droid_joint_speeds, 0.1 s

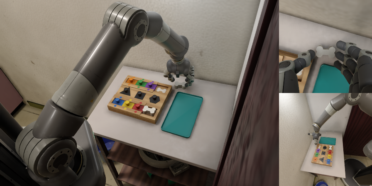R joints -27 57 6 80 -7 32 53, 656 391 63, 18 21 -96, 85 -52 4, 53, tips 0 -39 176, 30 36 179, 0 37 178, -30 36 178. Torso joints 883. Base. Camera 234 -392 914, 16 67 -72, 93 -36 -12

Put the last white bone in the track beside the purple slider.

[0.21, 0.11, 0.27, -0.22, -0.28, 0.37, -0.64, 0.75, 0.000, -0.014, 0.001, 0.000, 0.022, 0.000, 0.000, -0.029, 0.000, 0.000, 0.013, 0.000, 0.024, 0.000, 0.000, 0.00]
